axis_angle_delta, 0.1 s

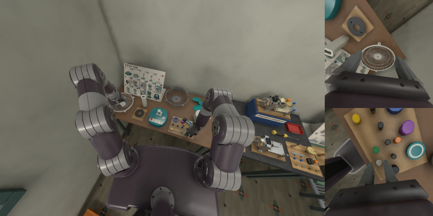R 350 -156 43, 8 16 -98, 88 -47 0, 30. L 462 400 198, 18 9 -98, -47 88 0, 94. Base. Camera 12 9 900, 54 7 -84, 12 -99 0

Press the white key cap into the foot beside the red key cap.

right position: 0.2 0.3 -1.4; rotation: -0.03 -0.05 1.00 0.4
left position: 0.0 0.0 0.0
base: 0.0 0.0 0.0
